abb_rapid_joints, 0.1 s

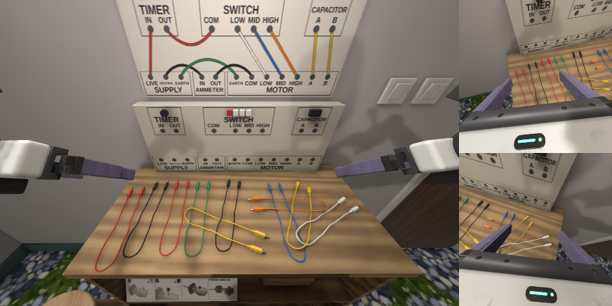R joints 86 88 -62 130 -96 74 -147, 458 -339 1068, 63 11 -77, 18 -98 0, 128. L joints 54 89 -24 139 -93 78 -132, 416 300 1082, 64 -14 -76, -11 -99 9, 128. Torso joints 337. Base. Head 1 35. Camera 158 1 1323, 82 1 -57, 2 -100 0
T_ROB_R: MoveAbsJ [85.9,88.4,-62.3,129.8,-96.3,74.2,-146.7], vmax, fine, tool0;
T_ROB_R: g_MoveTo 128.0;
T_ROB_L: MoveAbsJ [54.3,89.1,-23.9,139.1,-92.7,78.1,-132.4], vmax, fine, tool0;
T_ROB_L: g_MoveTo 128.0;
Set_torso [336.7];
Set_base [0.0,0.0,0.0];
Set_head [0.9,34.9];

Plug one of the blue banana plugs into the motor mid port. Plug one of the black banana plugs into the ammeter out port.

T_ROB_R: MoveAbsJ [77.7,88.5,-54.6,130.1,-96.6,74.0,-146.7], vmax, fine, tool0;
T_ROB_L: MoveAbsJ [70.6,86.5,-39.9,139.3,-94.0,80.1,-132.1], vmax, fine, tool0;
Set_torso [338.9];
Set_base [-0.2,0.0,0.0];
